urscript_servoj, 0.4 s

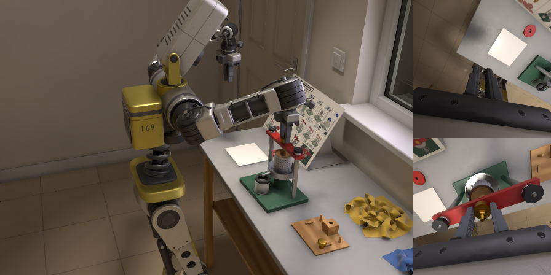R joints 115 23 -118 98 -69 71 69, 442 -82 237, 1 0 -100, -6 -100 0, 31. L joints 96 73 -74 113 -80 109 61, 370 335 322, 0 0 -100, 33 -94 0, 12. Torso joints 465. Base. Camera -305 -1435 1074, 27 83 -48, 95 -31 -1
servoj([2.0147, 0.4094, -2.0532, 1.7082, -1.1956, 1.2418, 1.2017]) # right
rq_move(183) # right
servoj([1.6716, 1.2723, -1.2941, 1.9665, -1.3903, 1.9021, 1.0676]) # left
rq_move(226) # left
set_torso([0.465])
set_base([0.000, 0.000, 0.0000])

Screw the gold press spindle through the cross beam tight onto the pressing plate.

servoj([2.0864, 0.3673, -2.1526, 1.7091, -1.1135, 1.1677, 2.0371]) # right
rq_move(255) # right
servoj([1.6693, 1.2746, -1.2952, 1.9688, -1.3917, 1.8993, 1.0671]) # left
set_base([0.000, 0.000, 0.0003])
